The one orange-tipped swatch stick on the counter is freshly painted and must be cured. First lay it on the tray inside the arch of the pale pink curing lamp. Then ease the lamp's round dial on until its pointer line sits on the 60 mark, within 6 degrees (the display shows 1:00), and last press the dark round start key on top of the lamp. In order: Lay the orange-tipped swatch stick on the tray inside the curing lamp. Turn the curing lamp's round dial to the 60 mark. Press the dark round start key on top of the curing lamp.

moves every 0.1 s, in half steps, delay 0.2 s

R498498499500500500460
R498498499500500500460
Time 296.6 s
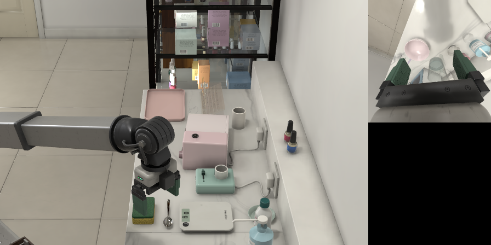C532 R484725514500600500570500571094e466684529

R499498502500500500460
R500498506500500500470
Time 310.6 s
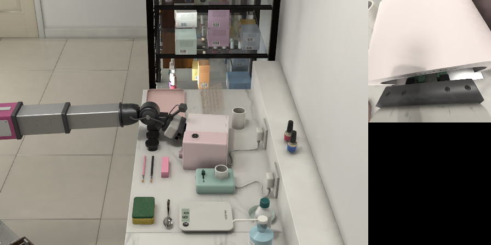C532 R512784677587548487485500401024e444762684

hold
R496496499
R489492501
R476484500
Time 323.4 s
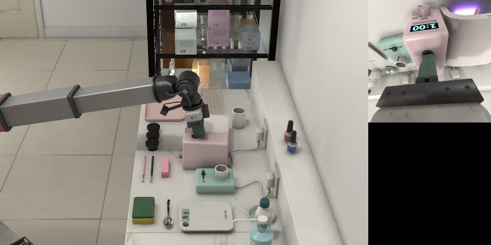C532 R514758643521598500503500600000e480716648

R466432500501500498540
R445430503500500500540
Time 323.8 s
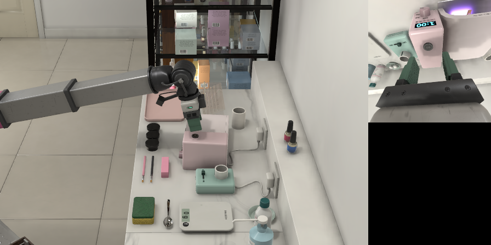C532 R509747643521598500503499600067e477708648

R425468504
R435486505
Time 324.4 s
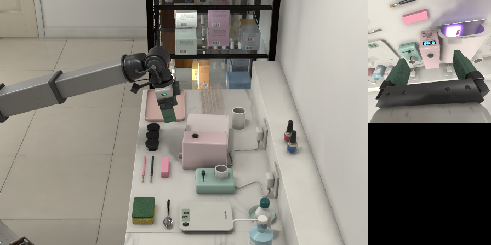C532 R490738645521598500503500600094e457699650

hold
hold
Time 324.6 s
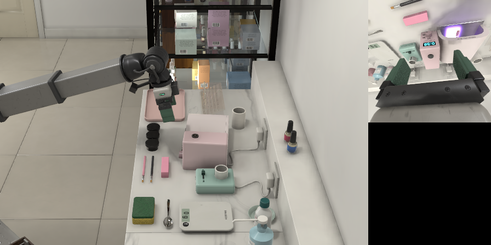C532 R489738645521598500503500600094e456699650

hold
hold
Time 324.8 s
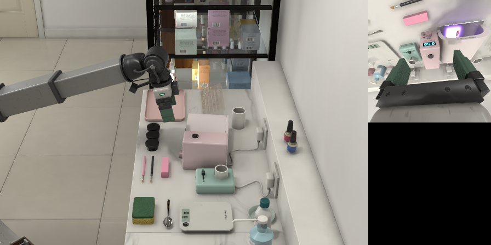C532 R489738645521598500503500600094e456699650

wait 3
R497496497
hold
hold
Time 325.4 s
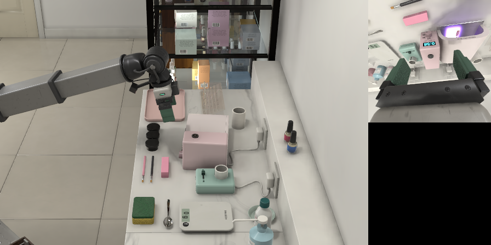C532 R489738645521598500503500600094e456699650

R500498497
hold
hold
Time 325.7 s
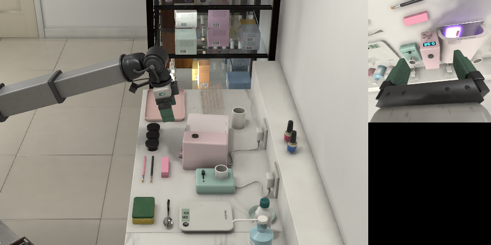C532 R489738645521598500503500600094e456699650

hold
hold
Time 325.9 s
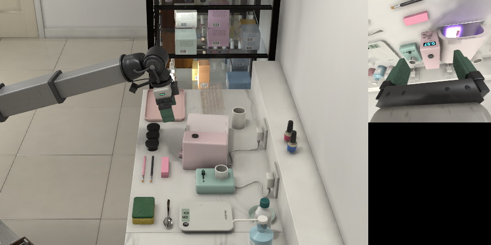C532 R489738645521598500503500600094e456699650

hold
hold
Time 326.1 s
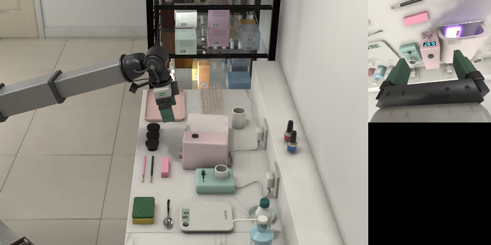C532 R489738645521598500503500600094e456699650

hold
hold
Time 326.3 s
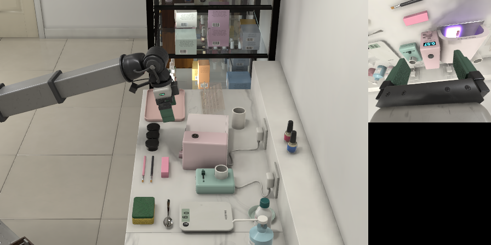C532 R489738645521598500503500600094e456699650

done
